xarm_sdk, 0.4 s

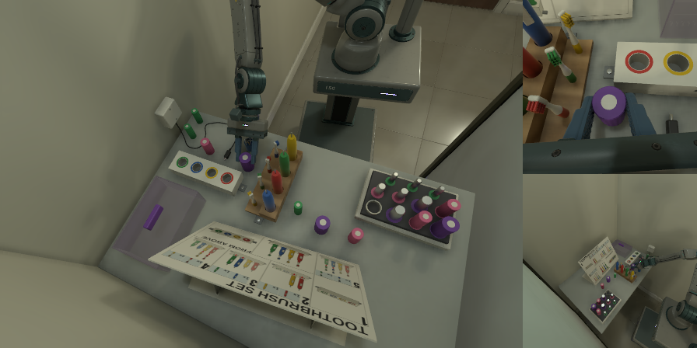R 538 -276 58, 70 1 -72, 0 -100 -2, 37. Camera 889 -54 775, -39 -20 -90, -24 96 -11
arm.set_servo_cartesian([538.0, -275.6, 58.3, -178.6, -44.3, -1.0])
arm.set_gripper_position(288)

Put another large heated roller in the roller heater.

arm.set_servo_cartesian([539.1, -271.4, 120.6, -178.9, -46.3, 0.6])
arm.set_gripper_position(209)
